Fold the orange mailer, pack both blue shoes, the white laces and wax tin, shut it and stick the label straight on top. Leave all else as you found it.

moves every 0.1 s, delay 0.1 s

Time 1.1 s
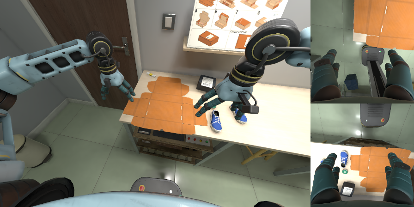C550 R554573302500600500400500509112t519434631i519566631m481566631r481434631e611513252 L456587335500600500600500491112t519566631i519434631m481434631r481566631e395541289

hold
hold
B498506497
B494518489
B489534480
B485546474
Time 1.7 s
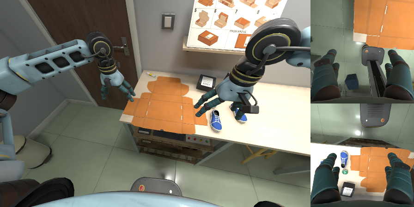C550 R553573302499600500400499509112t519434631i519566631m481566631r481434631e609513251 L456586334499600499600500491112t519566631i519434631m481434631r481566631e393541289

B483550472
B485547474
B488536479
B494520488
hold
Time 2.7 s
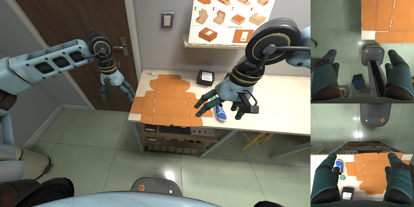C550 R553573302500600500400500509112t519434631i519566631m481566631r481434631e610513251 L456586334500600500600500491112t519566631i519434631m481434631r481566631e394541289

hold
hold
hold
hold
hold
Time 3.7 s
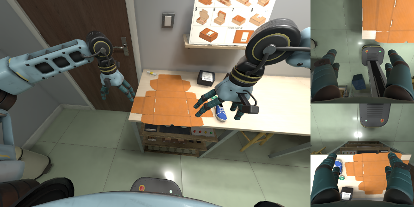C550 R553573302498600500400498508112t519434631i519566631m481566631r481434631e611514252 L456586335500600500600500491112t519566631i519434631m481434631r481566631e395541289

R461506498497485525500e500504505
R451504500499483532500e501507507
R443499504502482539500e502509508
R438493511507484544500e503511509
R438486522513488548500e504513509
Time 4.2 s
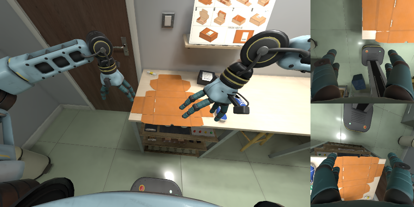C550 R537575302467594493406467490112t519434631i519566631m481566631r481434631e611515254 L456586335500600500600500491112t519566631i519434631m481434631r481566631e395541289

R443480536520496550500e504515510
R454476553526505548500e505517510
R472478571532517542500e505518510
R497487588535529532500e505519510
R526503600534541518500e505521510
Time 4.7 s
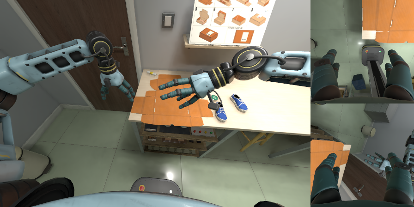C550 R515567317418557509443424469112t519434631i519566631m481566631r481434631e612520258 L456586335500600500600500491112t519566631i519434631m481434631r481566631e395541289

R556524604526553503500e504522511
R582544598512562491500e502521513
R601562581493567484500e498518516
R608577553475568482500e495518519
R605587517460565481500e492516521
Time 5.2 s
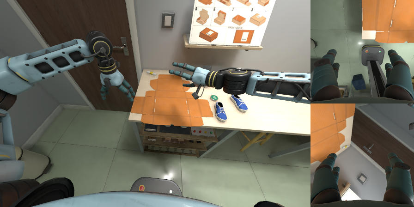C550 R534575357442538572433427486112t519434631i519566631m481566631r481434631e613527263 L456586335500600500600500491112t519566631i519434631m481434631r481566631e395541289

R592593477448558481500e491516521
R573591439437548481500e489517522
R550580406428537484500e488518522
R525560384421525489500e488518521
R503533373417514496500e487519521
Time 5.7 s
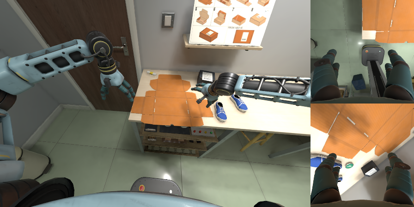C550 R570610351510588547441467574112t519434631i519566631m481566631r481434631e610534269 L456586334500600500600500491112t519566631i519434631m481434631r481566631e395541289

R484505378418499505500e488523520
R475488414437480515500e492527515
R478487472470464522500e497530509
R488494528504456524500e504530500
R499497563527455520500e507528496
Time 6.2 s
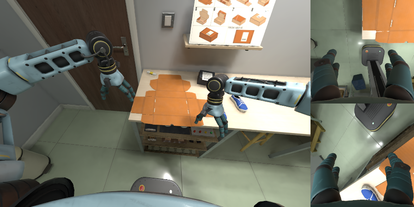C550 R567616310509591460435535567112t519434631i519566631m481566631r481434631e608542275 L456586334500600500600500491112t519566631i519434631m481434631r481566631e395541289

R508494576537459514500e509523493
R514487575539464507500e509519491 Le501499501
R518483566536469502500e508515490
R518480555531475498500e507512491 Le501501501
R516481542524481497500e506510492
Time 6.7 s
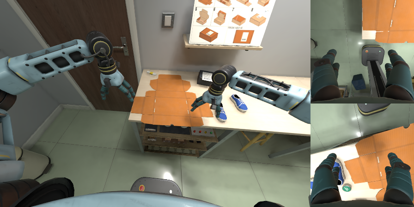C550 R569614337502600501404501529112t519434631i519566631m481566631r481434631e611551272 L456586334500600500600500491112t519566631i519434631m481434631r481566631e395541289

R513484530518487497500
R509490518511492497500
hold
hold
R500499500502500500500
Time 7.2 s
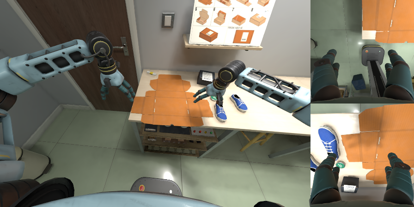C550 R574609349502597524401500510112t519434631i519566631m481566631r481434631e612554270 L456586334500600500600500491112t519566631i519434631m481434631r481566631e395541289

hold
hold
R500499499
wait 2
R500498498
hold
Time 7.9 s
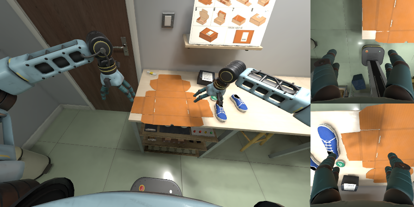C550 R574608350502597526401500510112t519434631i519566631m481566631r481434631e613554270 L456586334500600500600500491112t519566631i519434631m481434631r481566631e395541289

hold
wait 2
L501500499
L504501498500501498500
L512504497499502494500
L523507496498504489500e502501502
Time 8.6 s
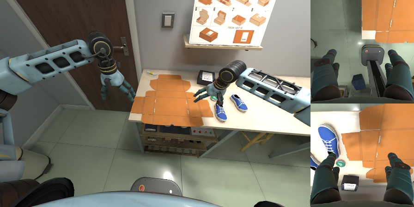C550 R574608350502597526401500510112t519434631i519566631m481566631r481434631e613554270 L457587334501600500600499491112t519566631i519434631m481434631r481566631e395541289

L535510495497506483500e504503504
L548510493496507476500e504502504
L559510491496506470500e505505505
L569506491495505464500e505505505
L576501491495502459500e506508506
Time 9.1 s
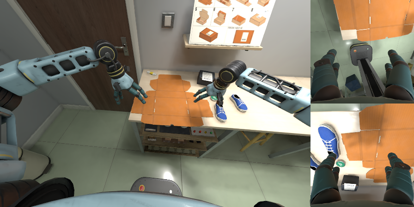C550 R574608350502597526401500510112t519434631i519566631m481566631r481434631e613554270 L473591332527596494595472484112t519566631i519434631m481434631r481566631e397542290

L580494495496498455500e506509506
L580487502496492452500e507512507
L575481512497485451500e506513506
L567477526496476451500e508515507
Re499501502 L556479540493467452500e510518509
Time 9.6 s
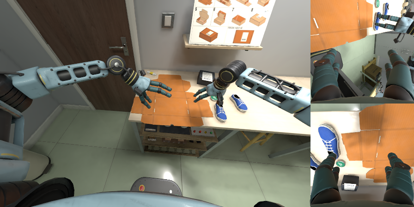C550 R574608350503597526401500510112t519434631i519566631m481566631r481434631e613554270 L505587332576564493564423492112t519566631i519434631m481434631r481566631e399545293

L544487554486458457500e515524511
L529501562477452464500e518528512
L515518566468450472500
L504534563460450479500e523532511
R499499499 L495550555453451485500e523532509
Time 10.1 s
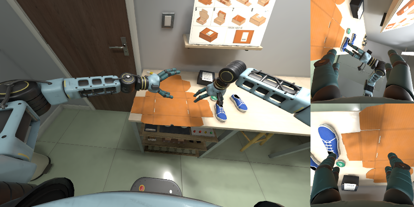C550 R574608349503597526401500510112t519434631i519566631m481566631r481434631e613553270 L521584354592523533511407535112t519566631i519434631m481434631r481566631e405553297

L489566542447453491500e524530508
L483577526442455496500e523529506
L472576514438453499500e520521505
L459560506436448500500
L446536501440444501500
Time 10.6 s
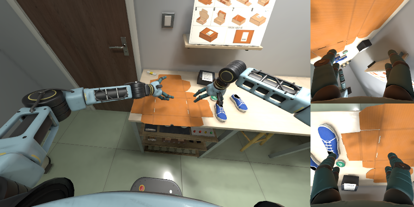C550 R574608349502597526401500510112t519434631i519566631m481566631r481434631e613553270 L514609370564549559462454580112t519566631i519434631m481434631r481566631e413564300

L440513496447443502500e505485505
L440497489455445503500e501479504
L444488483462449504500
L451483480469455505500
L458482478474462506500
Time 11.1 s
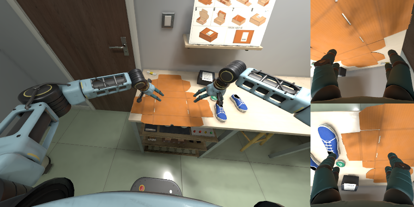C550 R574608349502597526401500510112t519434631i519566631m481566631r481434631e613553270 L492614367523586545412499548112t519566631i519434631m481434631r481566631e415560301

L466482479479469506500
L474485481484476505500
L482488486489483504500
L489492491
L494495495497495501500
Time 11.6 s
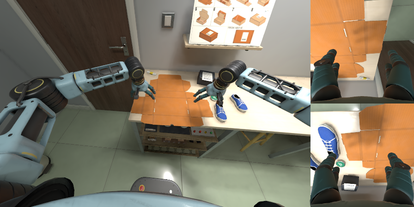C550 R574608349502597526401500510112t519434631i519566631m481566631r481434631e613553270 L480609360504596527401501513112t519566631i519434631m481434631r481566631e414555302

hold
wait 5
L499499498
hold
hold
hold
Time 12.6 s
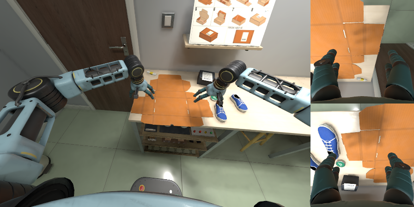C550 R574608349502597526401500510112t519434631i519566631m481566631r481434631e613553270 L479608359503597526401500510112t519566631i519434631m481434631r481566631e414555302

R500503513502500502500t500506500i500494500m500494500r500506500 L501504512501499498500t500494500i500506500m500506500r500494500
R499507528504499504500t500512500i500488500m500488500r500512500 L503508526503498496500t500488500i500512500m500512500r500488500
R499511540507499506500t500512500i500488500m500488500r500512500 L505512538505498493500t500488500i500512500m500512500r500488500
R499512546508499506500t500511500i500489500m500489500r500511500 L505513542506498492500t500489500i500511500m500511500r500489500
R499513546508500506500t500511500i500489500m500489500r500511500 L505514543506498492500t500489500i500511500m500511500r500489500e519507506
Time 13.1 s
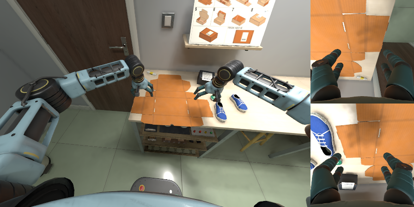C550 R573610358498596529401495509092t519446631i519554632m481554631r481445631e610555273 L480611367507596528400504509092t519554631i519445631m481445631r481555631e416556303

R499512546509500506500t500501500i500499500m500499500r500501500 L505513543506498492500t500499500i500501500m500501500r500499500
R499512546509500507500t500507500i500488500m500488500r500512500 L505513543507497492500t500493500i500512500m500512500r500488500
R499513546509499507500t500504500i500497500m500497500r500504500 L505514544507497492500t500496500i500504500m500504500r500496500
R499515546509499507500i500497499m500497499 L505517542507498492500
R499518543509499507500t500506500i500492500m500492500r500508500 L504522538506498492500t500494500i500508500m500508500r500492500
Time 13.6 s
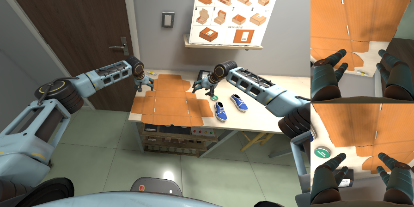C550 R573615376489592539401485508072t519456631i519544632m481544632r481456632e602559280 L483616384516592536401514506072t519544631i519456632m481456632r481544632e425559305

R499526534t500515498i500477497m500477497r500523497 L503529528t500485498i500523497m500523497r500477497
R499533523505500503500t500499500i500501500m500501500r500499500 L501534517t500496500i500506500m500506500r500494500
R499535512t500494500i500507500m500507500r500493500 L500535507t500506500i500493500m500493500r500507500
R499533504 L500531502
R499529500 L500526499
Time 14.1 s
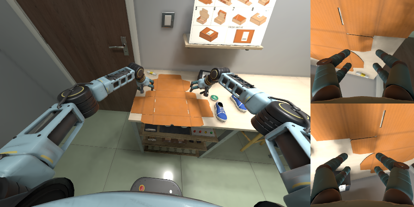C550 R573626388484588545402479506065t519458631i519540631m481540631r481460632e590565287 L484627393521590539402520506061t519540631i519463632m481463632r481537631e435565305

R499524499 L500522498
R500519498 L499518498
R500514498 L499514498
R500509498 L499509498
hold
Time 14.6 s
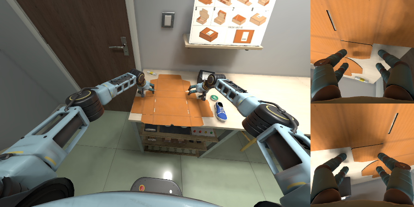C550 R573634389484588546402479506069t518458631i519543631m481543631r481457631e585570289 L484635394520589540402519506069t518543631i519457631m481457631r481543631e440570305

L500505499500500499500
L500505499
R499505499t501498501 Lt501502501
Rt502497501
Lt502502501
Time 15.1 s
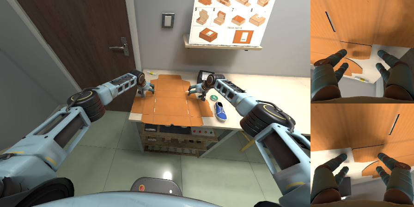C550 R573635389485588545402481506069t518458631i519543631m481543631r481457631e584570290 L484635395520589540402519506068t518542631i519457631m481457631r481543631e440570306

R498505498t502497500 L501505499t502503500
R493504493497500502500 L506503493498500499500
R487502488494499502500t502497500e504496498 L510502486495500499500t502503500
R483502482491499502500 L504502476489502500500
R482502479488498501500 L492502469484503500500
R483503477487498501500 L482502464485503500500
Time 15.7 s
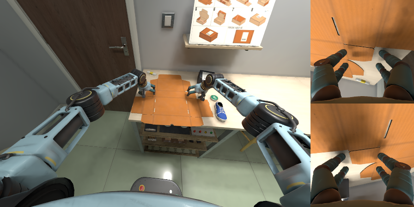C550 R570635386485590541402481506073t518454631i519543631m481543631r481457631e585569289 L486635391519591537402518506071t518545631i519457631m481457631r481543631e439569305

R483503476486499501500t502502501 L476502461490503499500e454498495
R480503471 L474501461t501501500e446500490
R477502464t501503501 L474501461498502499500t501501500e447499488
R476502459497501502500t500503500 L477501464
R476502458 L480501467
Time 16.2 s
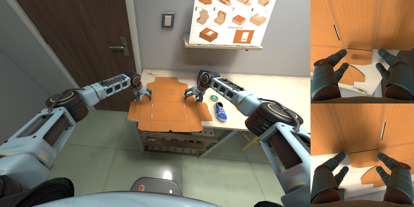C550 R564635377485595528402482507072t520455632i519543631m481543631r481457631e588568287 L479635377520595525402519508070t520543631i519457631m481457631r481543631e423569302

R478502460499501502500 L483501472499501500500t500501500
R479502464 L486498476
R482501469499501501500t500501500 L496484480497501502500
R484498473499502501500 L510471482494501504500t499500500
R487483477500505502500t500501500 L530475478490501508500
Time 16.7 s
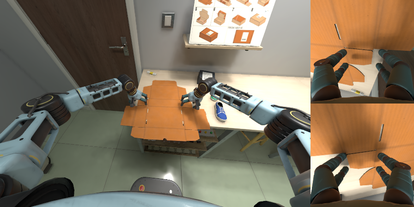C550 R555635363485595527402482508070t519457631i519543631m481543631r481457631e599568281 L472635367520595524402518509071t520544631i519457631m481457631r481543631e411568298

R488468479501509503500e515486491 L547491472486502512500t499499500
R482467470504520505500e518487488 L558507465483502515500
R472478457506530507500t500499500e517494486 L559514464483502516500
R463491446508538509500e515502485 L544512472487501512500
R457497440509542511500
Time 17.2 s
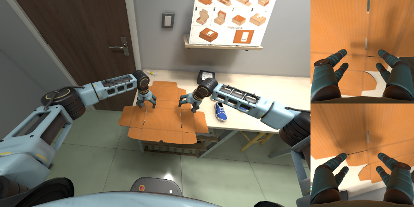C550 R549627353486594533406478524069t519457631i519543631m481543631r481457631e605564276 L488632356506600506401505509070t519543631i519457631m481457631r481543631e427566304

R455500438510543513500 L509502492
R454501438511543515500
R454501439512542517500
R455501439513541519500
R456501439514540520500
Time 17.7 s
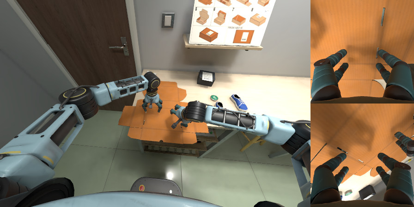C550 R533627330496586550437459566070t519457631i519543631m481543631r481457631e605571274 L494633352500600499400500509070t519543631i519457631m481457631r481543631e435567305

R456501439515540521500
R456502439516539522500e448552503
R457501442516536523500e443550499
R468500457512526517500
R482499475507515511500
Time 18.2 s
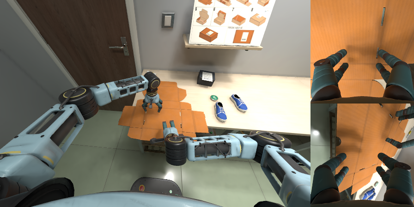C550 R516628307504575566490434575070t519457631i519543631m481543631r481457631e589590275 L494633352500600500400500509070t519543631i519457631m481457631r481543631e435567305

hold
hold
R500500499
hold
R499502499 L500501499
